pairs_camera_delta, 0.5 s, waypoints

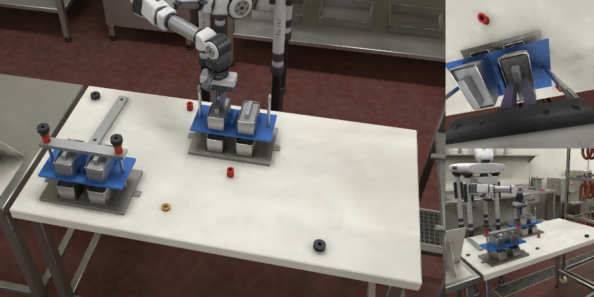R -12 -147 1855, 1 72 70, -98 -14 16, 13. Base. Camera 2140, -1 -72 -69

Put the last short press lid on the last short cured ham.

position x=+0 y=+2 z=+2 grip=+12 | base forward=+0 left=+0 turn_left=+0.0
